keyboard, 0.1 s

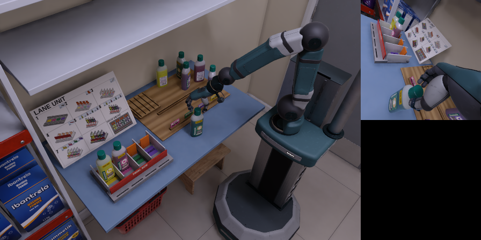R 87 985 1006, 0 100 0, -97 0 23, 42, tips 16 18 125, 21 75 125, 4 75 125. Base. Camera 2022, 1 72 69, 100 -1 0

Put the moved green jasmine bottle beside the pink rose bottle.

> f1 x8 thumb 0 1 0 index 0 -1 0 middle 0 -1 0
